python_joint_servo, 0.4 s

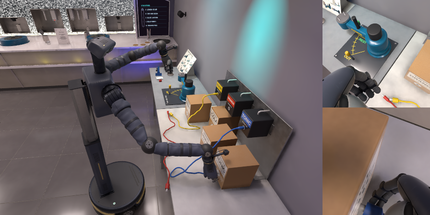R joints 22 54 -2 54 43 -73 97, 499 -675 60, 48 32 -82, -34 -79 -51, 19, tips 13 30 124, 24 65 124, 7 65 125, -11 43 56, -22 42 51. L joints 97 23 -69 81 77 -102 104, 598 60 425, -12 -47 -87, -69 -59 41, 44, tips 15 -17 124, 21 -76 126, 4 -76 125, -12 -77 121, -28 -79 109. Torso joints 815. Base. Camera -110 -1148 1015, 38 74 -56, 89 -46 0
right.servo_j([0.379, 0.942, -0.026, 0.948, 0.747, -1.269, 1.696])
right.gripper.move(0.019)
right.move_thumb(0.013, 0.030, 0.124)
right.move_index(0.024, 0.065, 0.124)
right.move_middle(0.007, 0.065, 0.125)
right.move_ring(-0.011, 0.043, 0.056)
right.move_little(-0.022, 0.042, 0.051)
left.servo_j([1.688, 0.396, -1.212, 1.411, 1.340, -1.787, 1.812])
left.gripper.move(0.044)
left.move_thumb(0.015, -0.017, 0.124)
left.move_index(0.021, -0.076, 0.126)
left.move_middle(0.004, -0.076, 0.125)
left.move_ring(-0.012, -0.077, 0.121)
left.move_little(-0.028, -0.079, 0.109)
torso.move(0.815)
base.move(0.000, 0.000, 0.000)

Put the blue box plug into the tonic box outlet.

right.servo_j([0.481, 0.918, -0.063, 0.858, 0.724, -1.285, 1.680])
right.gripper.move(0.004)
right.move_thumb(0.018, 0.065, 0.108)
right.move_index(0.021, 0.048, 0.118)
right.move_middle(0.006, 0.048, 0.118)
left.servo_j([1.688, 0.393, -1.214, 1.404, 1.339, -1.785, 1.809])
left.move_thumb(0.015, -0.018, 0.124)
left.move_index(0.021, -0.076, 0.125)
left.move_middle(0.004, -0.077, 0.125)
